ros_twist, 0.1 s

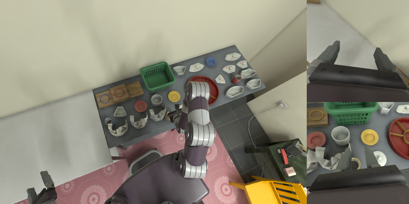R 363 -353 153, 69 -29 -66, -21 -96 20, 37. L 361 460 286, 93 22 -29, 31 -90 31, 94. Base. Camera 183 -38 1092, 28 -22 -93, -53 -85 4

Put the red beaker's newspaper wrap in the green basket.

right_twist: {linear: {x: 0.043, y: 0.073, z: -0.065}, angular: {x: 0.00, y: 0.00, z: 0.09}}
right_gripper: {position: 0.037}
left_twist: {linear: {x: 0.000, y: 0.000, z: 0.000}, angular: {x: 0.00, y: 0.00, z: 0.00}}
left_gripper: {position: 0.094}
cmd_vel: {linear: {x: 0.000, y: 0.000}, angular: {z: 0.00}}
